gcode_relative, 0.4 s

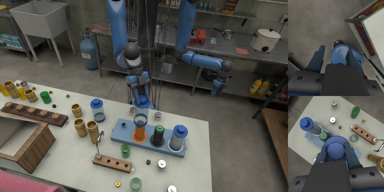R 569 -106 370, 46 21 -86, 42 -91 0, 43. L 341 451 151, 8 4 -100, 43 -90 0, 56. Base. Camera 1099 -192 925, -70 12 -70, 12 99 6

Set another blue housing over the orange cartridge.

T1 G91 G1 X-0.2 Y-0.4 Z-35.7 A0.0 B0.0 C0.0 S32.7
